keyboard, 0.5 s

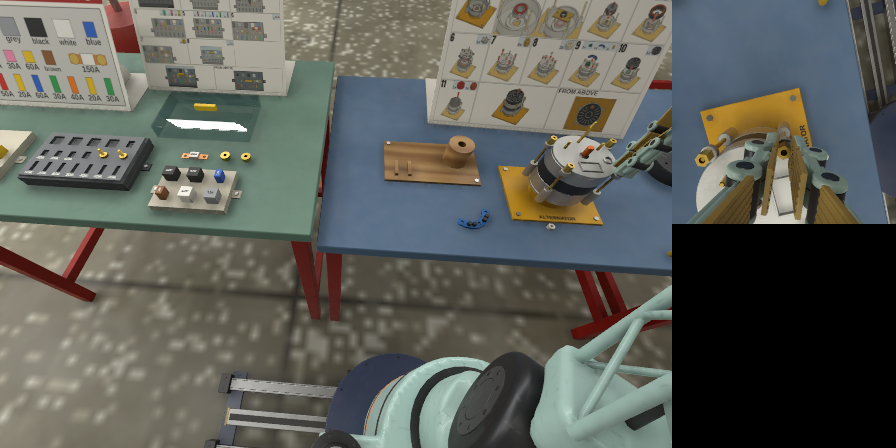R 612 467 438, 0 100 0, -43 0 -90, 12. Base. Camera 1443, 0 85 53, 100 0 0

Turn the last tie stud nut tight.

> r1 e44 x4
